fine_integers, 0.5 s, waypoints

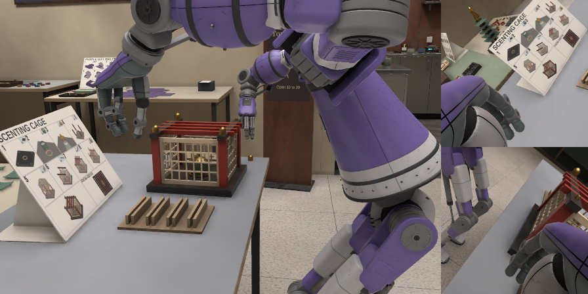R 283 -538 104, -1 0 -100, 0 100 0, 32, tips 15 23 125, 24 70 126, 6 70 126, -10 40 66. L 397 380 322, 0 0 -100, -91 42 0, 24, tips 15 -27 125, 24 -66 125, 6 -66 125, -10 -40 66. Base. Camera 109 1093 481, 17 -95 -25, -99 -17 -2
28271,-53788,10416,14,-31362,-38,3241,1490,2302,12459,2428,7042,12570,618,7043,12554,-997,4028,6560,39658,38045,32213,-16893,26446,49,2422,1454,-2693,12452,2414,-6636,12506,643,-6595,12537,-974,-4012,6588,0,0,0

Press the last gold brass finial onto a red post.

28221,-53774,6161,10,-31407,34,3229,1531,2236,12456,2426,7046,12568,613,7059,12551,-1001,4088,6521,39658,38044,32199,-16894,26450,50,2418,1468,-2716,12451,2415,-6639,12505,640,-6598,12533,-972,-4011,6596,21,-22,-1
